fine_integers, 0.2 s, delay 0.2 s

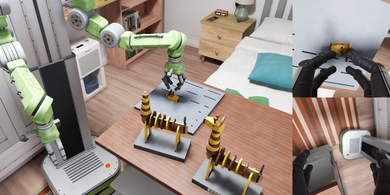R 388 -194 92, -23 0 -97, -97 1 23, 126, tips 18 -74 147, 18 74 147, -18 74 147, -18 -74 147. L 421 438 105, -5 6 -100, -89 -46 2, 21, tips 18 19 147, 18 -19 147, -18 -18 146, -18 18 147. Base. Camera 1160 -315 855, -62 48 -62, 63 78 -3
38844,-19385,9219,20933,-21068,-2447,12610,1842,-7392,14664,1842,7369,14672,-1842,7369,14672,-1842,-7370,14662,42135,43798,10466,-26651,16171,1132,2142,1849,1883,14657,1842,-1860,14669,-1842,-1813,14625,-1842,1814,14670,0,0,0

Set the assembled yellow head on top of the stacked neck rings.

38859,-19384,9211,20939,-21075,-2435,12610,1842,-7381,14669,1842,7362,14675,-1842,7362,14675,-1842,-7321,14719,41739,43503,10334,-29036,12001,1350,4154,1849,2912,14657,1842,-2887,14669,-1842,-2855,14625,-1842,2861,14673,-19,-4,2
